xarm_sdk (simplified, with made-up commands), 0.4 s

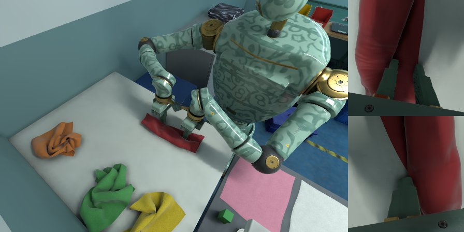R 469 -191 797, 12 9 -99, 97 19 13, 0. L 444 -60 797, 16 -5 -99, -97 -20 -15, 24. Base. Camera 761 140 1405, -45 -41 -79, -71 71 4
right.set_servo_cartesian([468.9, -190.9, 797.2, 172.5, -3.5, 101.6])
right.set_gripper_position(0)
left.set_servo_cartesian([443.6, -60.4, 796.7, -171.3, -4.4, -79.1])
left.set_gripper_position(184)
base.move(0.0, 0.0, 0.0)

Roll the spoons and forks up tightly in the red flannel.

right.set_servo_cartesian([474.5, -190.5, 797.0, 172.5, -3.5, 101.6])
left.set_servo_cartesian([447.5, -59.1, 794.3, -172.9, -4.3, -79.0])
left.set_gripper_position(190)
